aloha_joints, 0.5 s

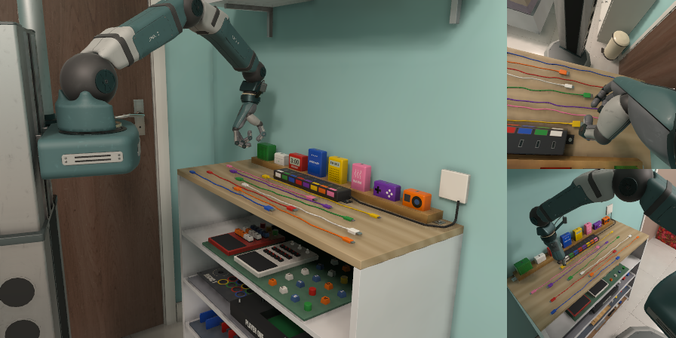R joints -37 54 70 69 -128, 539 314 113, 44 -27 -86, -86 14 -48, 10, tips 17 29 106, 18 65 107, 6 43 74. Torso joints 712. Base. Camera 89 -1000 376, 31 92 -24, 95 -32 1
[-0.642, 0.935, 1.215, 1.207, -2.230, 0.11, 0.017, 0.029, 0.106, 0.018, 0.065, 0.107, 0.006, 0.043, 0.074, 0.712, 0.000, 0.000, 0.000]

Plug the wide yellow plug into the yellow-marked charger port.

[-0.633, 1.088, 0.968, 1.439, -2.582, 0.10, 0.017, 0.029, 0.107, 0.017, 0.065, 0.108, 0.006, 0.043, 0.075, 0.712, 0.000, 0.000, 0.000]
